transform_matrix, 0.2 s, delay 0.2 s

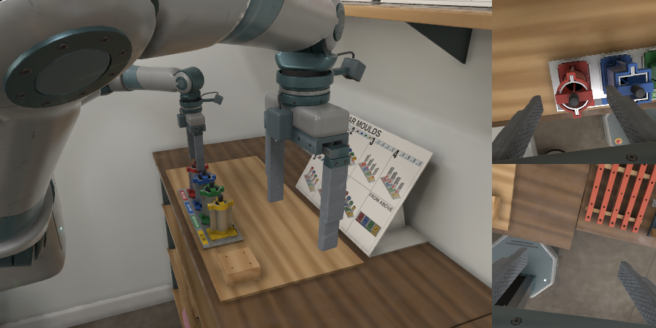R 455 -361 342, 0 0 -100, 0 -100 0, 128. L 527 360 132, 2 1 -100, -8 -100 -1, 90. Base. Camera 187 -776 638, 38 83 -41, 91 -42 -2
right matrix: 1.000 0.000 -0.002 0.455 0.000 -1.000 0.001 -0.361 -0.002 -0.001 -1.000 0.342; gripper: 0.128
left matrix: 0.997 -0.080 0.023 0.527 -0.080 -0.997 0.010 0.360 0.022 -0.011 -1.000 0.132; gripper: 0.090
base: 0.000 0.000 0.000

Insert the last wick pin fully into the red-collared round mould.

right matrix: 1.000 0.000 0.000 0.455 0.000 -1.000 0.001 -0.361 0.000 -0.001 -1.000 0.342
left matrix: 0.997 -0.080 0.023 0.527 -0.080 -0.997 0.008 0.360 0.022 -0.010 -1.000 0.158
